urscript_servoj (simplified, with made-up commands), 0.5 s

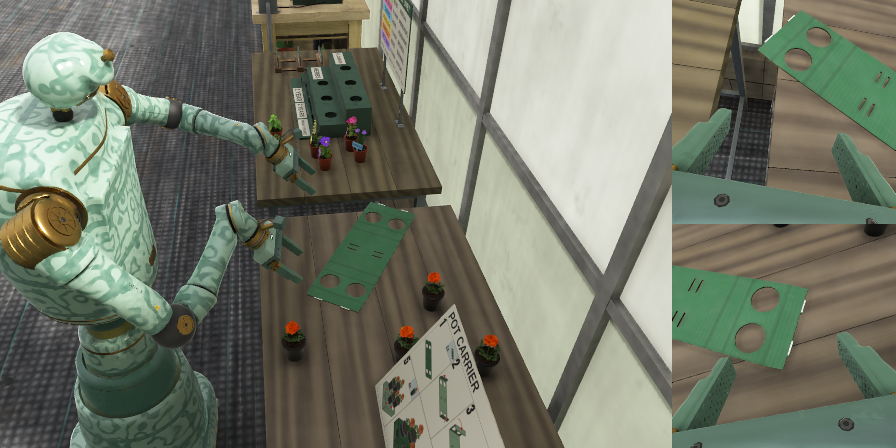R joints 38 6 -63 100 28 -111 -79, 494 3 930, 70 -3 -71, -5 -100 0, 92. L joints 27 57 -35 105 48 -60 -126, 546 361 934, 70 -3 -71, -5 -100 -1, 92. Torso joints 385. Base. Camera 499 -1051 1919, 7 77 -63, 100 -8 1
right: servoj([0.6716, 0.1035, -1.0975, 1.7413, 0.4961, -1.9442, -1.3804])
right: rq_move(42)
left: servoj([0.4638, 0.9951, -0.6176, 1.8257, 0.8412, -1.0422, -2.2060])
left: rq_move(42)
set_torso([0.385])
set_base([0.000, 0.000, 0.0000])

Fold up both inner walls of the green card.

right: servoj([0.6597, 0.0881, -1.0650, 1.7859, 0.4894, -1.9962, -1.3952])
left: servoj([0.5098, 1.0566, -0.6674, 1.8779, 0.8344, -1.0324, -2.1434])
set_torso([0.352])
